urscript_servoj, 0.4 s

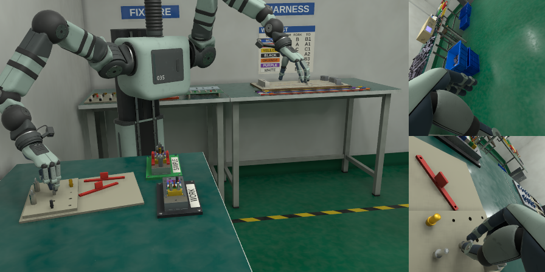R joints 135 48 -56 93 -58 -6 -59, 366 -551 37, 8 1 -100, 98 20 8, 0, tips 13 31 104, 14 47 105, 5 37 59, -8 34 53. L joints 157 -14 -38 120 -40 -6 -5, 481 289 236, 0 0 -100, -100 0 0, 81, tips 13 10 103, 18 -89 104, 3 -89 105, -11 -90 102. Torso joints 687. Base. Camera 1299 -836 416, -73 63 -27, 66 75 -3
servoj([2.3490, 0.8401, -0.9787, 1.6158, -1.0136, -0.1122, -1.0241]) # right
rq_move(255) # right
set_thumb([0.013, 0.031, 0.104]) # right
set_index([0.014, 0.047, 0.105]) # right
set_middle([0.005, 0.037, 0.059]) # right
set_ring([-0.008, 0.034, 0.053]) # right
servoj([2.7369, -0.2525, -0.6714, 2.1031, -0.6961, -0.1087, -0.0905]) # left
rq_move(0) # left
set_thumb([0.013, 0.010, 0.103]) # left
set_index([0.018, -0.089, 0.104]) # left
set_middle([0.003, -0.089, 0.105]) # left
set_ring([-0.011, -0.090, 0.102]) # left
set_torso([0.687])
set_base([0.000, 0.000, 0.0000])

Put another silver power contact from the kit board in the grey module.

servoj([2.3607, 0.8290, -0.9909, 1.6239, -1.0175, -0.1155, -1.0197]) # right
set_thumb([0.014, 0.035, 0.103]) # right
set_index([0.014, 0.043, 0.104]) # right
set_middle([0.005, 0.037, 0.057]) # right
set_ring([-0.008, 0.034, 0.051]) # right
set_base([0.000, 0.000, 0.0004])
